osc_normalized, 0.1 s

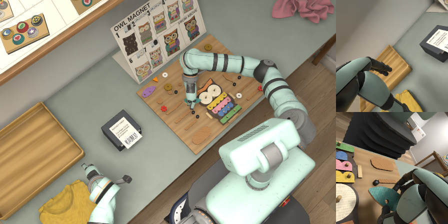R 438 -154 61, -4 -1 -100, -69 72 2, 20, tips 14 16 91, 14 60 92, 6 37 56. L 401 334 230, -1 0 -100, -100 0 1, 81, tips 13 10 103, 18 -89 104, 3 -90 105. Base. Camera 76 344 1431, 27 -27 -93, -67 -74 2

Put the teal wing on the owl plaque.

[-0.050, -0.035, 0.002, -0.021, -0.024, -0.156, 0.61, 0.000, 0.000, 0.000, 0.000, 0.000, 0.000, 0.000, 0.000, 0.000, 0.000, 0.000, 0.000, 0.000, 0.000, 0.000, -1.00, 0.000, 0.000, 0.000, 0.000, 0.000, 0.000, 0.000, 0.000, 0.000, 0.000, 0.000, 0.000]
